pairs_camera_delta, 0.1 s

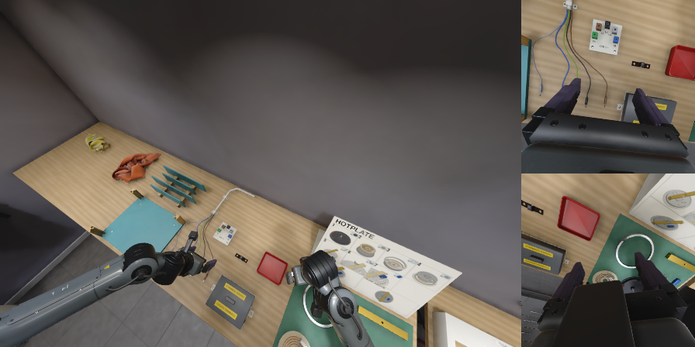R 149 363 608, 0 59 81, 99 -12 8, 94. L -231 332 694, 16 30 94, 88 38 -27, 94. Base. Camera 917, 0 -59 -81

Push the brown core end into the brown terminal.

R: position x=+0 y=+0 z=+0 | L: position x=-7 y=+26 z=+1 rotation rx=-6.6 ry=-2.7 rz=+1.9 grip=-40 | base forward=+0 left=+0 turn_left=+0.0
